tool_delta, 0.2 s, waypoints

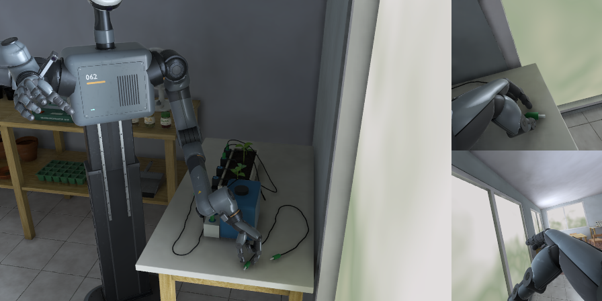R -406 361 992, 76 47 -45, -24 -44 -87, 96, tips 17 -13 122, 29 106 123, 6 107 125, -18 107 121. L 83 973 1191, -9 93 -36, -100 -9 1, 9, tips 17 -29 124, 25 -64 125, 6 -44 75, -13 -40 67. Base. Camera 997, 0 43 90, 100 -1 0

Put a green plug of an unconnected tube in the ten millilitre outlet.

L498500505500500500501t500501500i500500500m500500500r500500500 B500500500
